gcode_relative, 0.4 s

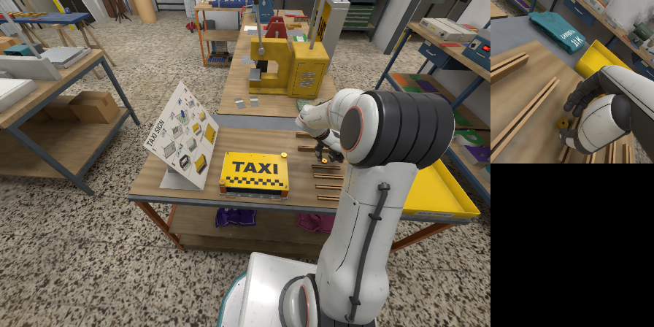R 651 -82 52, 5 -5 -100, 25 -97 6, 33, tips 21 39 177, 34 94 178, 9 94 178, -14 58 93, -30 55 85. Base. Head 11 51. Camera 16 172 708, 62 13 -78, 20 -98 0

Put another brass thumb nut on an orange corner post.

G91 G1 X2.0 Y0.0 Z-20.3 A0.0 B0.0 C0.0 S33.0
